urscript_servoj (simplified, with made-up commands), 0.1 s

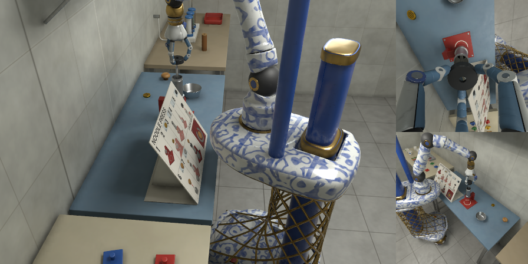R joints 23 20 11 96 -4 64 -172, 501 -110 312, 0 0 -100, -95 31 1, 52, tips 0 -33 146, 30 17 146, -31 17 146. Torso joints 570. Base. Camera -318 1059 928, 43 -70 -58, -85 -52 -1
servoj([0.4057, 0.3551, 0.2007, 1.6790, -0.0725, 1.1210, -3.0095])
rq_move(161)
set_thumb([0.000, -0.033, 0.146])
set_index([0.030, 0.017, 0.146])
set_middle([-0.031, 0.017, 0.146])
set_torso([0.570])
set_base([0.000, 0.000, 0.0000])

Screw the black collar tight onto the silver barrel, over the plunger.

servoj([0.3981, 0.3720, 0.2003, 1.6894, -0.0775, 1.0950, -2.9985])
rq_move(188)
set_thumb([0.000, -0.014, 0.139])
set_index([0.005, 0.004, 0.135])
set_middle([-0.005, 0.004, 0.136])
set_base([0.000, 0.000, -0.0003])
